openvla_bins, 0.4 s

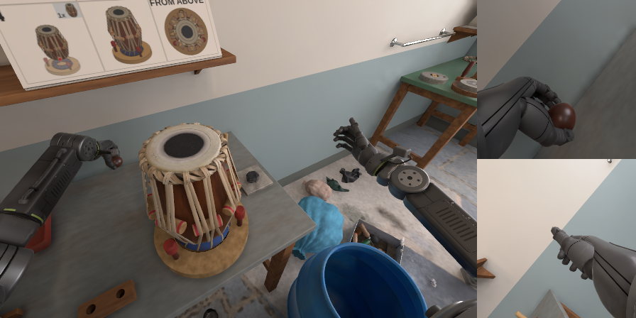R 271 -62 578, -91 -28 30, 41 -62 66, 0, tips 54 80 67, 19 68 88, 4 70 93, -11 66 89, -27 57 76. L -433 5 707, -3 63 77, 23 76 -61, 42, tips 13 -11 105, 18 -65 106, 3 -67 105, -10 -62 102, -23 -61 92. Base. Head -14 43. Camera 1290, 0 -73 -68

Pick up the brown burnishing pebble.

128 128 128 128 128 128 0 128 128 128 128 128 128 128 128 128 128 128 128 128 128 128 163 117 63 129 142 140 87 128 128 128 128 128 128 128 128 128 128 128 128 128 128 128 128 128 128 128 128
